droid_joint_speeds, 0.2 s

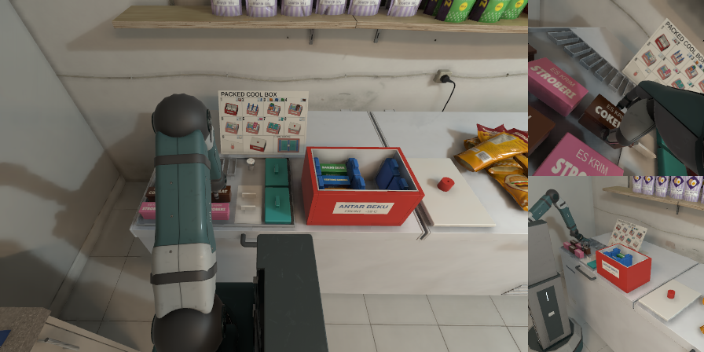R joints 85 48 113 -20 7, 128 -541 68, 8 -1 -100, -1 -100 1, 24, tips 15 19 124, 14 73 125, 7 44 68. Torso joints 755. Base. Head -90 48. Camera -60 94 865, 0 -67 -74, -100 0 0

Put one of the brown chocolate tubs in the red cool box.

[0.00, -0.41, 0.13, 0.28, 0.00, 0.90, 0.000, 0.000, 0.000, 0.000, 0.000, 0.000, 0.000, 0.000, -0.007, 0.000, 0.000, 0.000, 0.00, 0.00, 0.00]
